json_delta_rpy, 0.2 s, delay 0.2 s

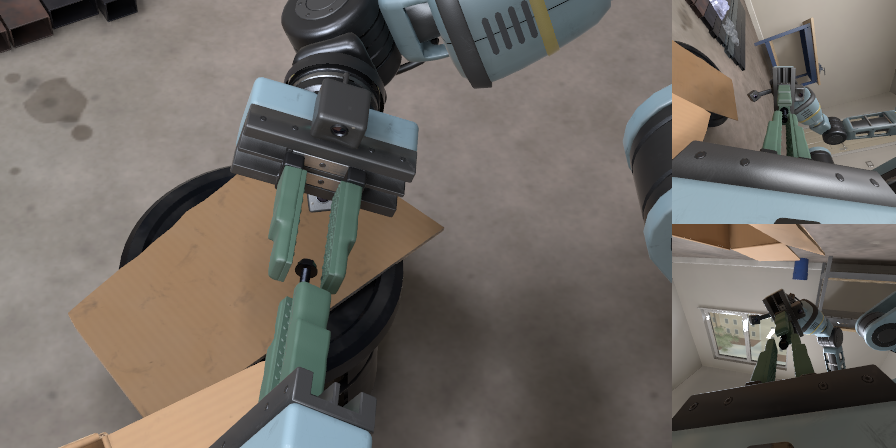R 415 -100 367, 16 99 1, -95 16 -28, 21. L 420 -63 367, -17 -99 0, -49 8 87, 8. Camera 430 312 889, -5 -64 -76, -100 6 1

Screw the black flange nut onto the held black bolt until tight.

{"right": {"position": {"x": -0.2, "y": -0.3, "z": -0.2}, "rotation": {"roll": 4.0, "pitch": 22.0, "yaw": 0.8}, "grip": 0.00}, "left": {"grip": 0.00}}
